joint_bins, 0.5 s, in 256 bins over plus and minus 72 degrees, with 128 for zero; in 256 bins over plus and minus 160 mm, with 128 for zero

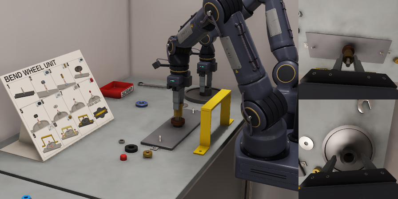R joints 5 22 -7 104 -22 51 3, 436 -307 909, 0 0 -100, 0 -100 0, 77. L joints -26 26 0 108 -22 58 40, 399 82 955, 0 1 -100, 0 -100 -1, 31. Torso joints 487. Base. Camera -227 1544 1527, 43 -84 -33, -89 -45 -1

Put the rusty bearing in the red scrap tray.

117 117 137 142 124 120 124 178 126 115 130 112 133 157 121 51 128 128 128 128
